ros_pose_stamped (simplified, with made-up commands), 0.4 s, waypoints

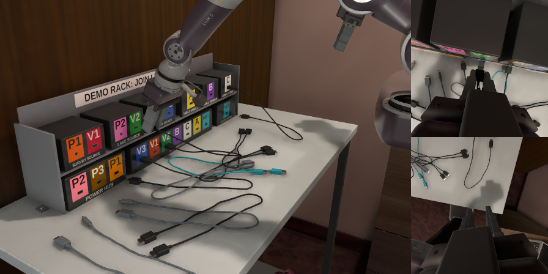R 333 -299 293, 27 11 -96, 35 -94 -1, 29. L 641 251 143, 43 0 -91, 1 -100 1, 19. Base. Camera 38 977 490, 48 -79 -38, -85 -52 1
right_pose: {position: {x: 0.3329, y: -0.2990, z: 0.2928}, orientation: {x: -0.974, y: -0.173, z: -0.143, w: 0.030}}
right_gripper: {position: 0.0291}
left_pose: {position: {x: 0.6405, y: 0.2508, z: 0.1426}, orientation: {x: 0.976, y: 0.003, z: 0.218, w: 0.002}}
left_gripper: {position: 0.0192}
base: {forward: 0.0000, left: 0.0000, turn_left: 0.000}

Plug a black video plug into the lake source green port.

right_pose: {position: {x: 0.3331, y: -0.2999, z: 0.2931}, orientation: {x: -0.974, y: -0.171, z: -0.144, w: 0.029}}
left_pose: {position: {x: 0.6433, y: 0.2502, z: 0.1406}, orientation: {x: 0.976, y: 0.000, z: 0.218, w: 0.002}}
left_gripper: {position: 0.0002}
base: {forward: -0.0002, left: 0.0001, turn_left: 0.000}
